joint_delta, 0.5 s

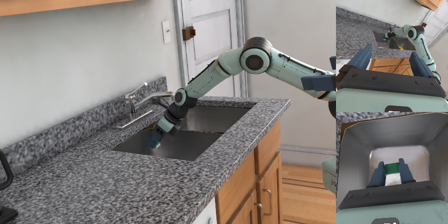R joints 3 42 -48 78 48 16 146, 509 -565 180, 51 -40 -76, -62 -78 0, 35. L joints -13 -25 -15 128 61 64 86, 257 92 511, 33 -93 -16, -91 -36 22, 94. Torso joints 321. Camera 759 786 702, -22 -93 -29, -96 26 -11

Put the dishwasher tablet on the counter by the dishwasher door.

R335272497725399482367465
